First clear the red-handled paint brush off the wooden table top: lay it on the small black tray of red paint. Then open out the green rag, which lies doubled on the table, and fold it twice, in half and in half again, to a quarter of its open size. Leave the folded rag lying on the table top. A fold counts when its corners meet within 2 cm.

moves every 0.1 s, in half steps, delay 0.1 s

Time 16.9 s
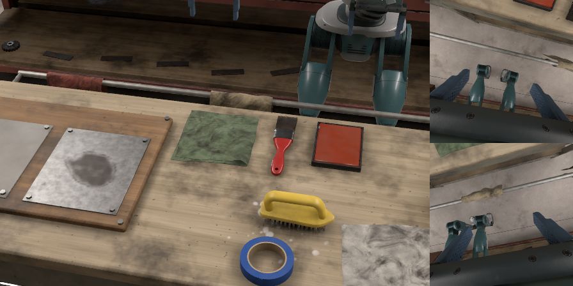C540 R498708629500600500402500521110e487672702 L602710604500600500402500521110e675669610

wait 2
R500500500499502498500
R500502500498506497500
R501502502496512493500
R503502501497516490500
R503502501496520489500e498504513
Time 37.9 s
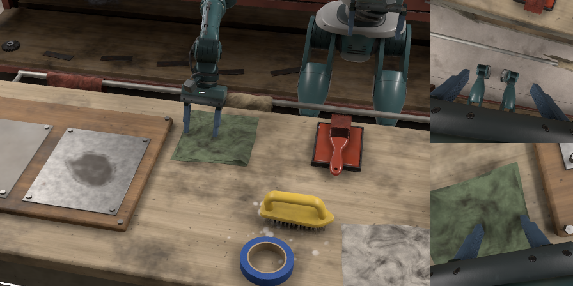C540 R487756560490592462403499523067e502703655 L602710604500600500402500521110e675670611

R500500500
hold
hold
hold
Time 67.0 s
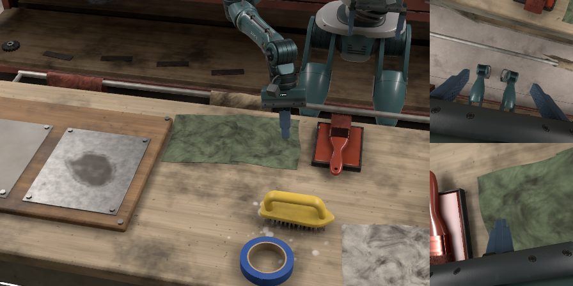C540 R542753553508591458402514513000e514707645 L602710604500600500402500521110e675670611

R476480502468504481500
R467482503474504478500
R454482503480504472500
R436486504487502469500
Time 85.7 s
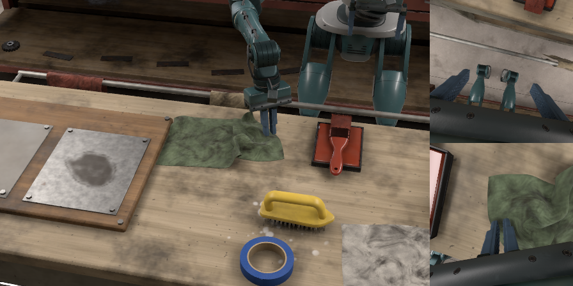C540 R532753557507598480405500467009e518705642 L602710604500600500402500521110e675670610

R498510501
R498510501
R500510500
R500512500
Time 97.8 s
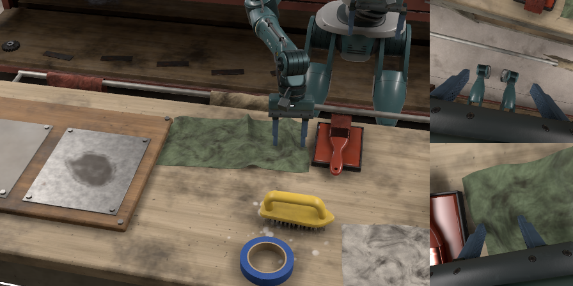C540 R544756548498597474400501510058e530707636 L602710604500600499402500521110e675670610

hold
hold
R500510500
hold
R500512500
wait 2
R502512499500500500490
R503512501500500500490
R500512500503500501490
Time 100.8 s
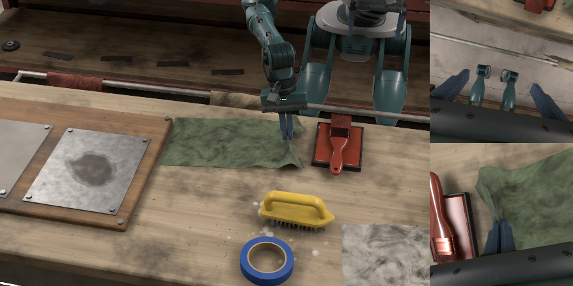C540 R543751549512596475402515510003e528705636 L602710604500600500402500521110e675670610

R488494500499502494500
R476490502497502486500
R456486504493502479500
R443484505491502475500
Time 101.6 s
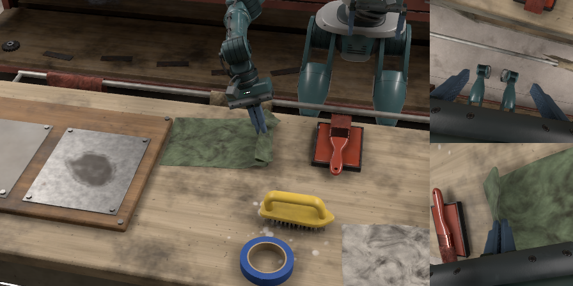C540 R525746550530589465407536510003e518707642 L602710604500600500402500521110e675670610

R421504506491504501500
R425508506492504514500
R428508507493502520500
R428512507494502522500
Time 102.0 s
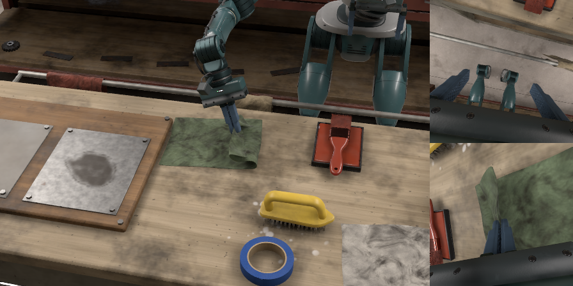C540 R508747552527587459406534510003e513708646 L602710604500600500402500521110e675670610

R430512506494502522500e482494513
R432512506495504519500
R443508505496504516500
R458508503497502511500
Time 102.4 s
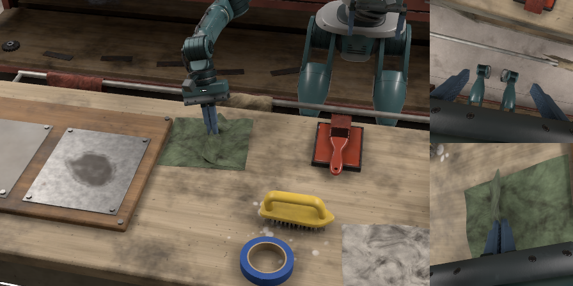C540 R494749553514588455403521511003e509707649 L602710604500600500402500521110e675670610

R479506503499500505500
R494502501499500503500
R500500500
hold
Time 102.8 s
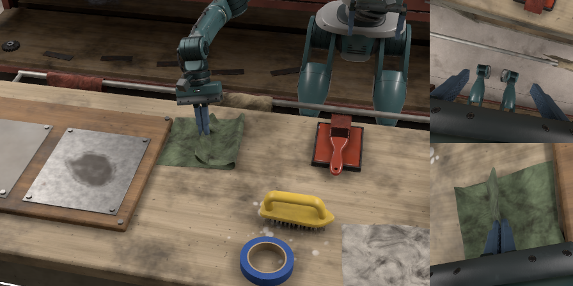C540 R490750553510588454402517511003e508707650 L602710604500600500402500521110e675670610

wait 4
R493504500497500499500
R487510501495500496500
R483512503495502496500
R485510502495502496500
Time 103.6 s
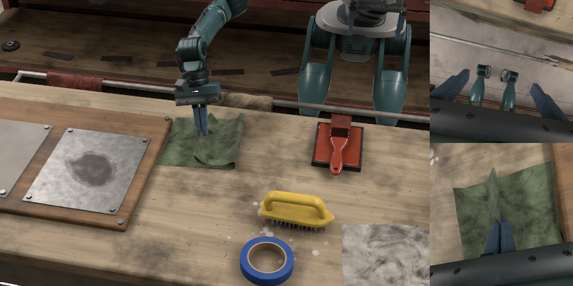C540 R489751553511587452402518511003e508708650 L602710604500600500402500521110e675670610

R491506501
R496504500
hold
hold
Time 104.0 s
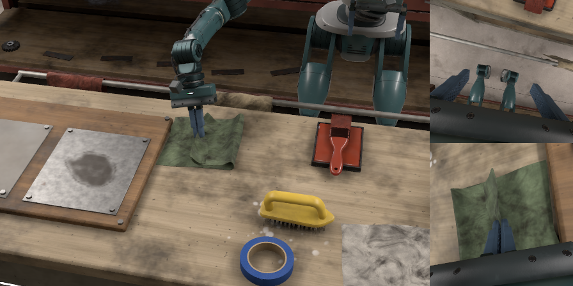C540 R487753554512586450403520511003e508709650 L602710604500600500402500521110e675670610

hold
hold
R500500500498500501509
hold
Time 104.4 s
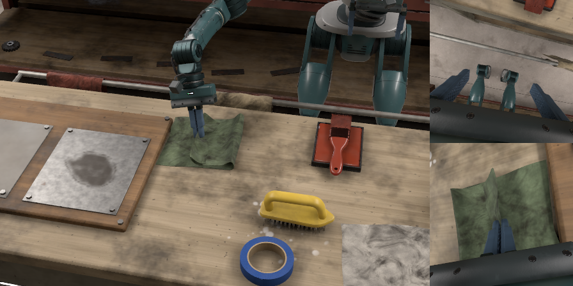C540 R487753554512586450403520511003e508709650 L602710604500600500402500521110e675670610

R498500501500500500500
R500500500
R500498500
R494486510
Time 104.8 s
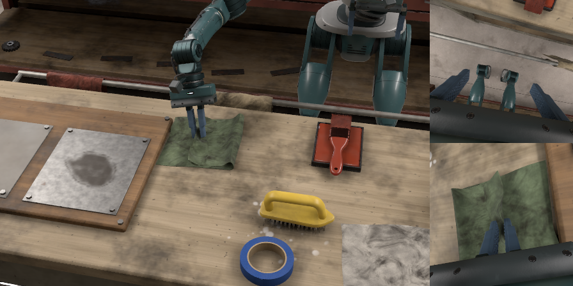C540 R487753554512586450403520511012e507709651 L602710604500600500402500521110e675670610

R486470520
R484460525501500502500
R493458520502500503500
R510464506507498512500
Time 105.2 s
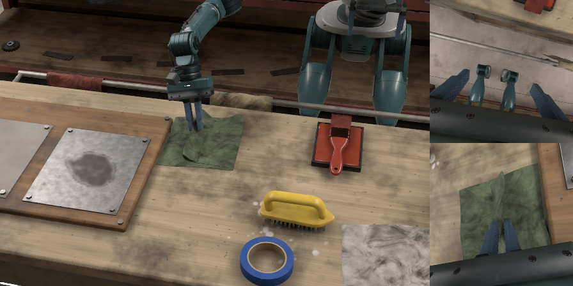C540 R485748557512586450403520511012e504708654 L602710604500600500402500521110e675670610

R528472493514498520500
R540482486517498525500
R541492488515498526500
R540512493509498516500
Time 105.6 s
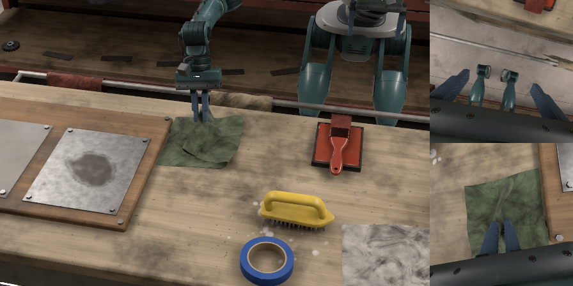C540 R489742557501590457401507511012e505704652 L602710604500600500402500521110e675670610

R538528499e498508504
R530538504e492516509
R524534505500500500500
R514522504
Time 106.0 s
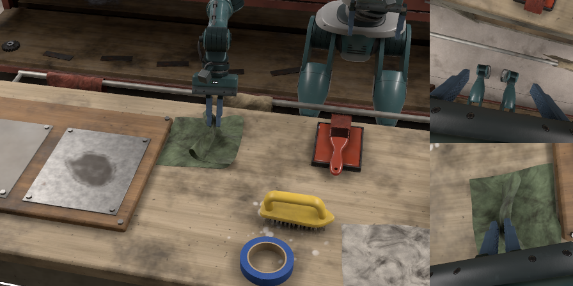C540 R497746556495592461401499510012e506705652 L602710604500600500402500521110e675670610

hold
hold
hold
hold
hold
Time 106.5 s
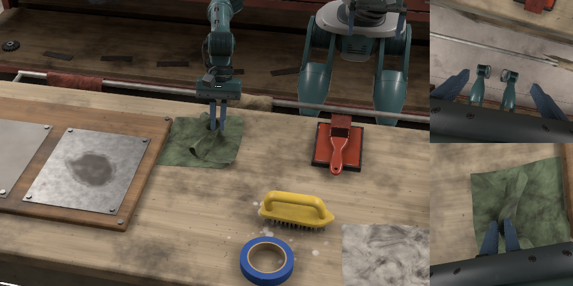C540 R498749557495592461401499510012e506707652 L602710604500600500402500521110e675670610

hold
R490500499499502498516
R477502497498502497500
R470504496498502497500
R470504496499500494500
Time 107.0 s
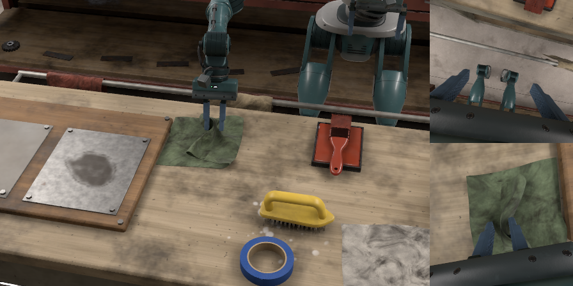C540 R495749556496592460401501511028e506707652 L602710604500600500402500521110e675670610

R472502495499500494500
R470502496497502495500
R471504498495502499500
R469504499493502500500
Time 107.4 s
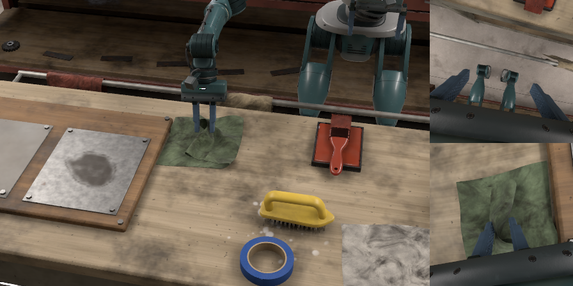C540 R489750555499591459401505512028e507706650 L602710604500600500402500521110e675670610

R470504501493500500500
R470504501491500501500
R469504502492500502500
R470502503492502502500
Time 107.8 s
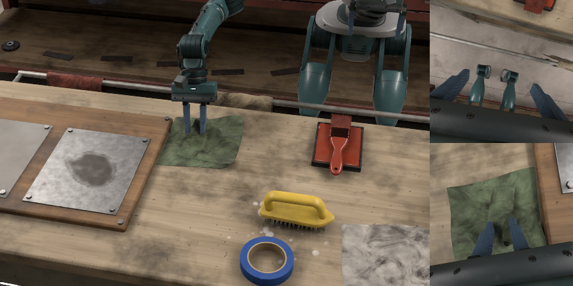C540 R483751555499589454401505512028e506707652 L602710604500600500402500521110e675670610

R478488506494500501500
R486472508496500500500
R494458510
R497452511
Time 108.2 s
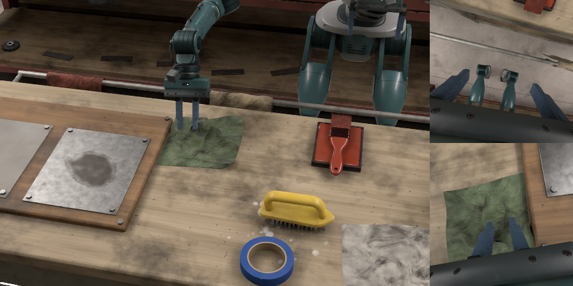C540 R479747557498587450401505512028e503707655 L602710604500600500402500521110e675670610

R497456511
R497466511
R499480505
hold
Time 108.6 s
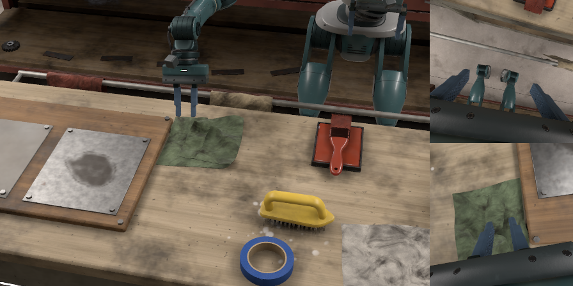C540 R478739559498587450401505512028e501704657 L602710604500600500402500521110e675670610

hold
hold
hold
R505500501500508500529
R511500503500516500500
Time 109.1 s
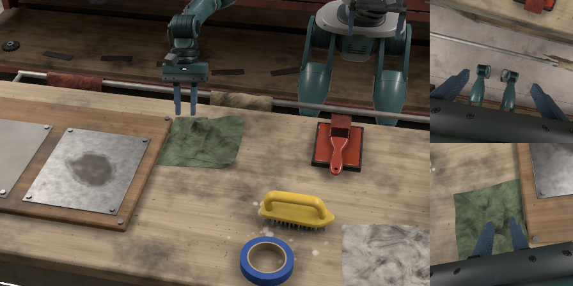C540 R478738559498587450401505513029e501704657 L602710604500600500402500521110e675670610

R516500504501526502500e489498513
R519500505501532502500
R522500506503536501500
R521500509503538501500
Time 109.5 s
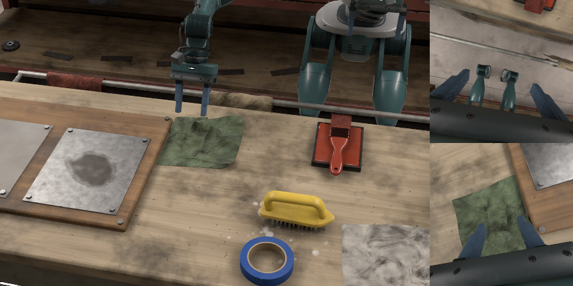C540 R482738560488587452405504532057e499704659 L602710604500600500402500521110e675670610

R525500507503538501500
R525500507501538502500
R522500506504540502500
R521500504504540502500
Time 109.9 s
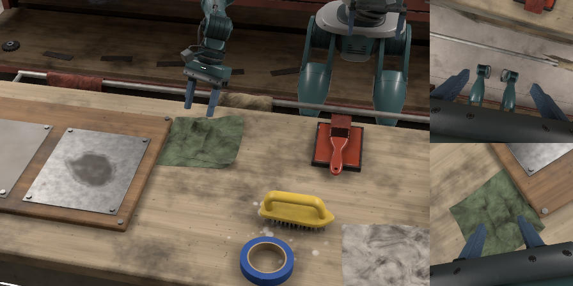C540 R487739562474587459418502557057e500704658 L602710604500600500402500521110e675670610

R521502504501538502500
R521504504499538503500
R519506505499538503500
R518506503499538505500
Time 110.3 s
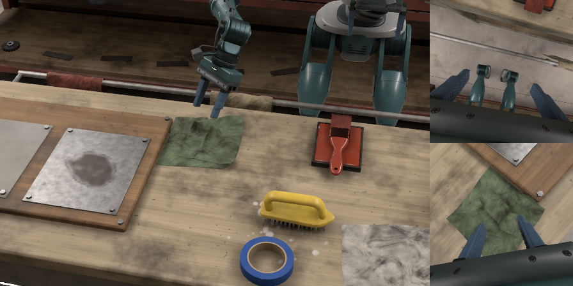C540 R491739562462587469437500577057e504704654 L602710604500600500402500521110e675670610

R516508504499538505500e524492477
R518508503499538505500e529494474
R517506502496538505500
R517508502496538505500
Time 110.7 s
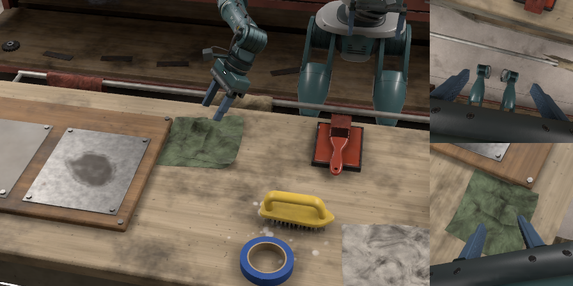C540 R495740563452585480460499592057e509703648 L602710604500600500402500521110e675670610

R513508502499538505500
R511510503499534505500
R510514501498524504500
R510522501499516503500
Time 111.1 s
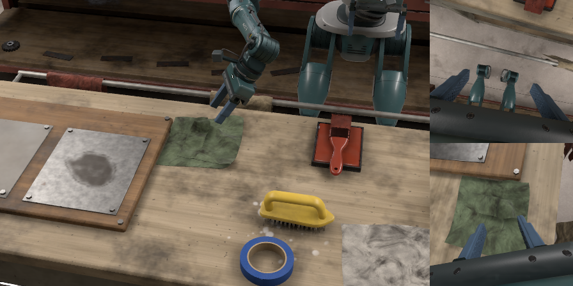C540 R497742564445583491485500599057e517703643 L602710604500600500402500521110e675670610

R505530501
R503532501500502500500
R500522500
hold
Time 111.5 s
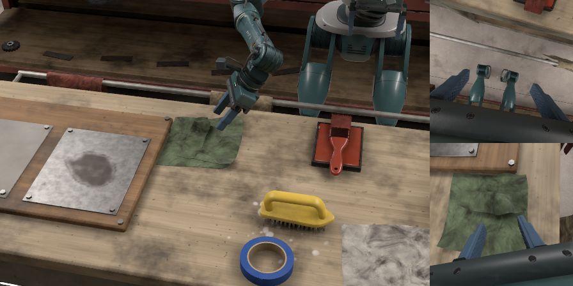C540 R498748564444582494490500599057e520706641 L602710604500600500402500521110e675670610

hold
hold
R498508501
R498518501
R500522500
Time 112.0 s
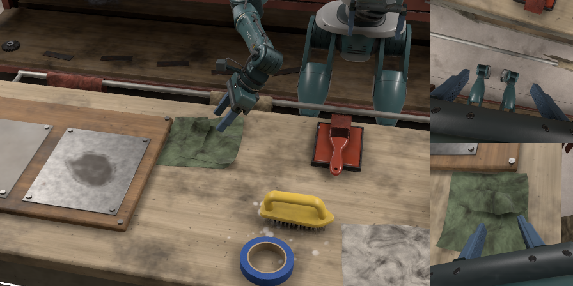C540 R498749564444583494490500599057e520707641 L602710604500600500402500521110e675670610

R499518498
R499510498
hold
hold
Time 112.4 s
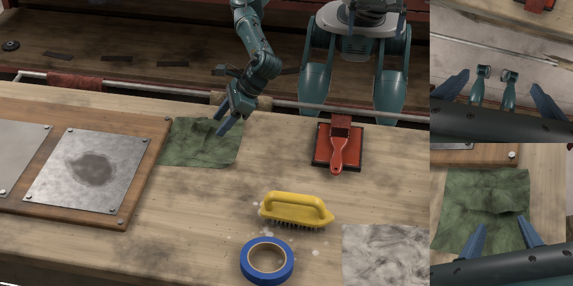C540 R498753564444583494490500599057e520709641 L602710604500600500402500521110e675670610

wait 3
R501502502
R501508502
R500512500502500499500
R500512500
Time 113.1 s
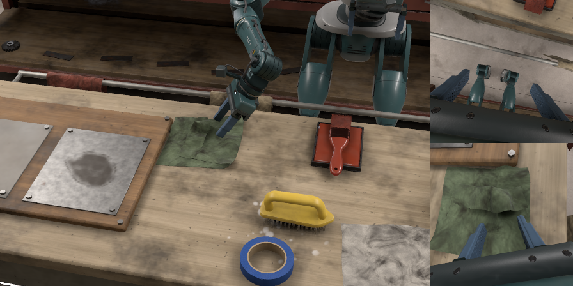C540 R498754564444583494490500599057e520709641 L602710604500600500402500521110e675670610

R500510500
R500512500
R500514500
R500500500
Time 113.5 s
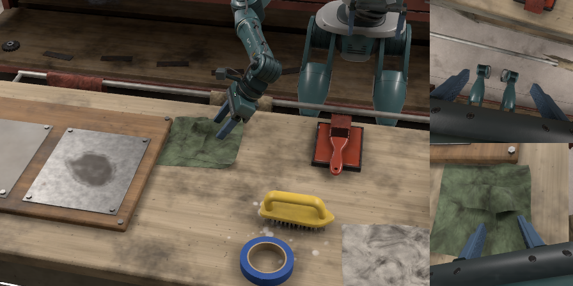C540 R498755564444583494490500599057e520710641 L602710604500600499402500521110e675670610

hold
hold
hold
hold
hold
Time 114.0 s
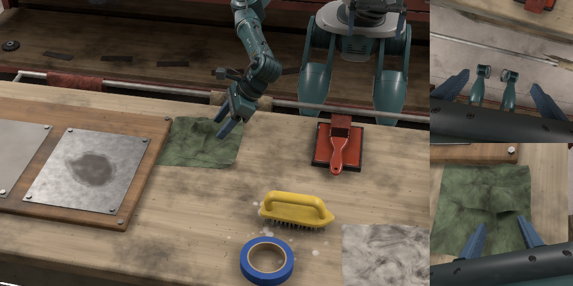C540 R498755564444583495490499599057e521710641 L602710604500600500402500521110e675670610

hold
R500504500
hold
R500506500
hold
R500506500500500500500
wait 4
R500508500502500499500
hold
hold
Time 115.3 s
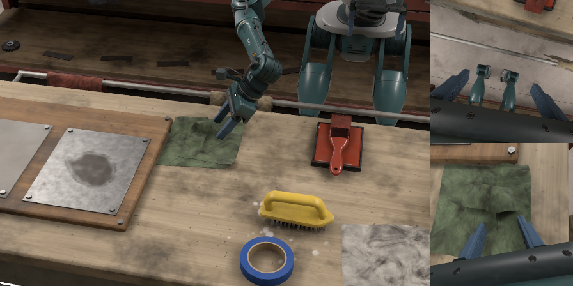C540 R498755564444583495490499599057e521710641 L602710604500600499402500521110e675670610

hold
R501508497500500500528
R500508493
R501508486
